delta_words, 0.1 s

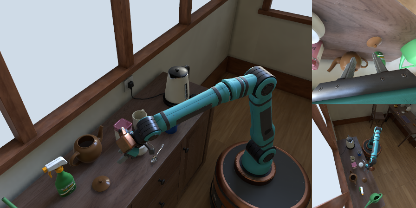R -174 984 769, -60 80 0, 0 0 -100, 48. Camera 1125, -1 66 75, 100 1 0

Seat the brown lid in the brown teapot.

R left 38 down 22 near 44 cw 4 tipleft 1
